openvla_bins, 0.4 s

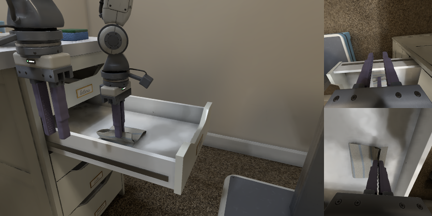R -116 66 574, -2 92 39, -35 36 -87, 3. L -193 40 382, -2 92 39, -93 -16 34, 24. Camera 797, 2 -92 -39

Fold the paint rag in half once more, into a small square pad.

131 108 128 128 130 129 14 128 128 128 128 128 128 77
